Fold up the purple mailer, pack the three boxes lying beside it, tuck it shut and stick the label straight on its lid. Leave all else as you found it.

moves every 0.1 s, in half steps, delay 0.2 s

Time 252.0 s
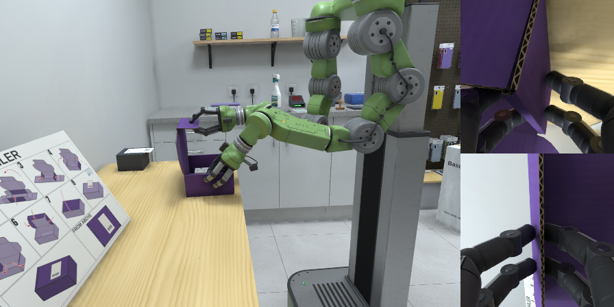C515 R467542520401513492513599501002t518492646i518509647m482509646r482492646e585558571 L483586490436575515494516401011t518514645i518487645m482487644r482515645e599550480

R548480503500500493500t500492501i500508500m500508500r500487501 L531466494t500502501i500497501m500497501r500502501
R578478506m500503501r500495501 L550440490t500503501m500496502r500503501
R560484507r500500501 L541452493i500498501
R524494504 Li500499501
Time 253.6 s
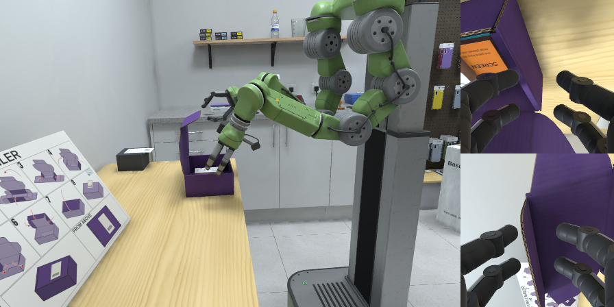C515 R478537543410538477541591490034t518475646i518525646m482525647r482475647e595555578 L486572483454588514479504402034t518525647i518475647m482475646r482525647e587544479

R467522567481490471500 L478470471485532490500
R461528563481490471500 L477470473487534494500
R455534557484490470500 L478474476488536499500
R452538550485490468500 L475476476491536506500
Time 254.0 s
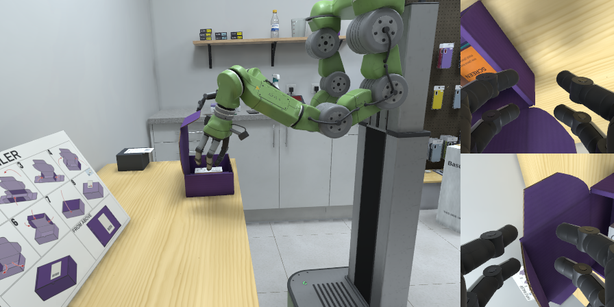C515 R471542560424553462563576482034t518475646i518525646m482525647r482475647e579552580 L481565476468594512453496412034t518525647i518475647m482475646r482525647e570535476

R448544542486492467500 L478478476493536510500
R441550538486494467500 L480480479496534517500
R453540527489496476500 L482484481498532521500
R481518511495498489500 L481486485499530523500
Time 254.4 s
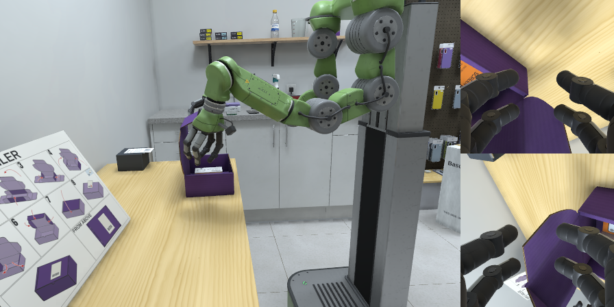C515 R461550569440563451578559479034t518475646i518525646m482525647r482475647e566547584 L476561471468594515434489426034t518525647i518475647m482475646r482525647e565533473

L484486484502528526500
R506498499 L487490487503526528500
L488492489503524531500
L487494491505522532500
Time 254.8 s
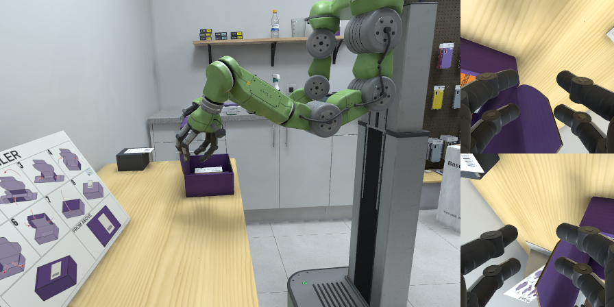C515 R455556573448567446585549478034t518475646i518525646m482525647r482475647e557544588 L470557468456586525420475445034t518525647i518475647m482475646r482525647e566537470

L486496493505520532500
L486498493505520532500
L492498494504514527500
L498498496503506514500
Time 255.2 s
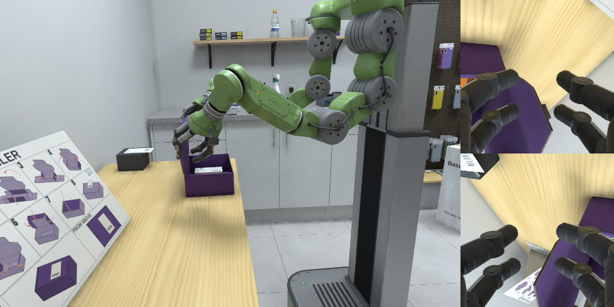C515 R455556572448567447585549478034t518475646i518525646m482525647r482475647e557544588 L467556466442573536420458457034t518525647i518475647m482475646r482525647e570542467

hold
L502498501
hold
R499500490501500496500 L493502510501506496500
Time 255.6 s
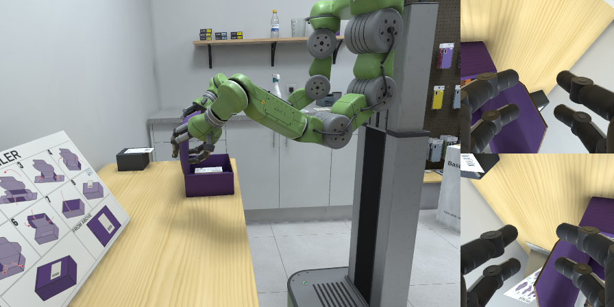C515 R455556572448567447585549478034t518475646i518525646m482525647r482475647e557544588 L465556466438567540422451460034t518525647i518475647m482475646r482525647e571543467

R498504470502500487500 L476504525501518488500
R498508456502500487500t500504500i500496500m500494500r500505500 L473506537500520486500t500494500i500506500m500505500r500495500
R502510451 L486508543
R507510454501500498500t500504500i500496500r500505500 L499510545t500494500i500506500r500495500
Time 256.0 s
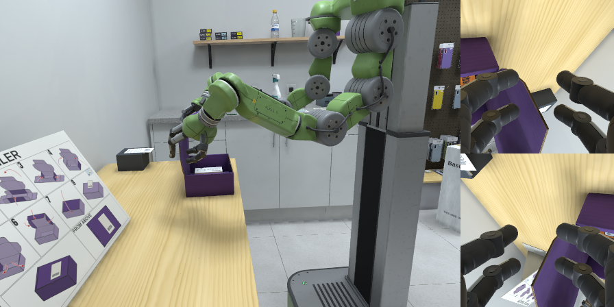C515 R455557567452570447588543479033t518476646i518525646m482524647r482476647e555542586 L462557471446571546416457468032t518524647i518476647m482476646r482524647e564539466

R510508456t500504501i500496501m500497500r500504500 L505508547t500498499i500502499r500498499
R509506465t500501500i500499500m500497499r500502499 L504504537t500494498i500508498m500507498r500492498
Rt500505498i500492498m500490497r500509497 L502504518t500499500i500501500m500502500r500498500
Rt500502499i500497499m500497499r500502499 Lt500501501
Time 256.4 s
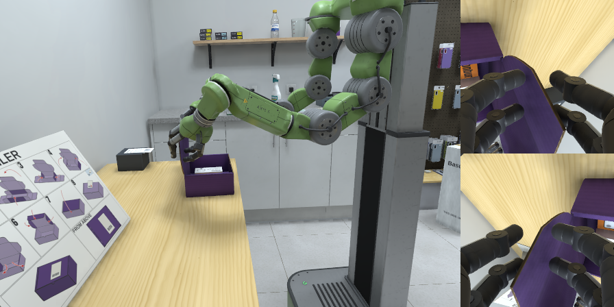C515 R456559558453571448588543479023t518481647i518520647m482518647r482481646e556544582 L461559480447572546415458469019t518517646i518482646m482481646r482519646e564541470

Rt500506498i500491497m500493497r500507498 Lm500499501
Rt500499501i500501501m500501501r500498501 Lt500495500i500504500m500504500r500496500
Rt500502502i500498502m500499502r500501502 Lm500504500
Rt500501502i500499502r500500502 Lt500494500i500505500m500504500r500495500
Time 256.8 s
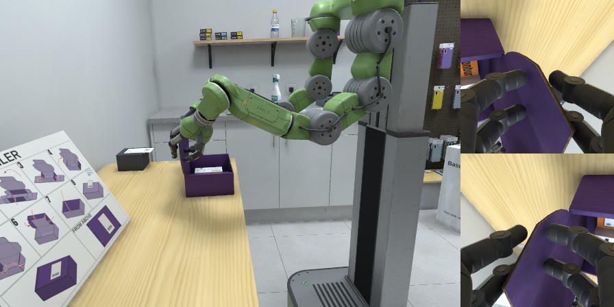C515 R455560557453571448588542479013t518485645i518514645m482512644r482487645e556544582 L461559480447572546415458469017t518517647i518483647m482483646r482517646e564541470

R503498499t500504501i500496501m500497501r500503501 Lt500495500i500505500m500504500r500496500
Rt500506500i500495500m500495500r500505500 Lt500495500i500505500m500504500r500496500
Rt500506500i500494500m500495500r500505500 Lt500495500i500502500m500504500r500496500
Rt500506500i500494500m500494500r500505500 Lt500500499i500500499m500504500r500496500
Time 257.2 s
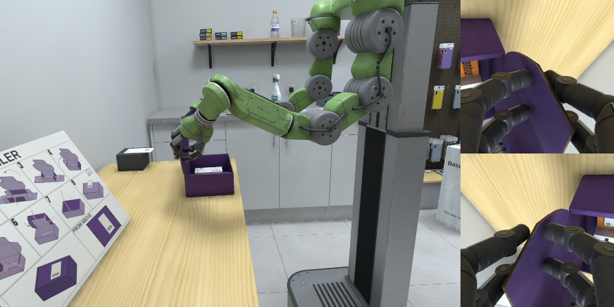C515 R456560557453571448588543479008t518488647i518512647m482511647r482488647e556544582 L461559480447572546415458469005t518509647i518488647m482488646r482511646e564541470

Rt500501500i500499500m500499500r500502500 Lt500501499i500500499m500505500r500496500
Rt500506497i500492496m500492496r500508497 Lm500499500r500495500
Rt500511494i500484492m500484492r500515493 Lt500494498i500508497m500506497r500494497
Rt500515492i500479489m500479489r500520489 Lt500488496i500515494m500514493r500486493
